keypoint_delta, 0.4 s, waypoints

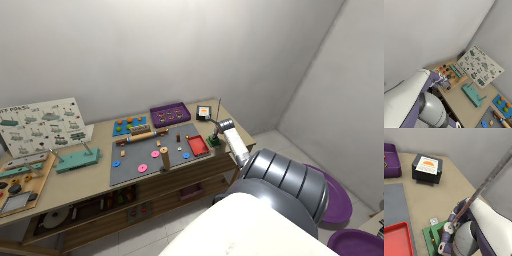R 147 648 650, -28 95 13, 42 0 91, 11, tips 17 28 107, 18 64 108, 6 44 68, -10 42 60, -21 41 54. L -564 257 17, 17 58 80, 98 -18 -8, 96, tips 15 12 123, 21 -106 124, 4 -106 125, -13 -107 122, -28 -104 102. Base. Head -49 42. Camera 723, 0 67 74, 100 0 0

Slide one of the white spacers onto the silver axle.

R500500500496500491504500509t500494500i500508499m500500505r500500502l500500502 B500500500
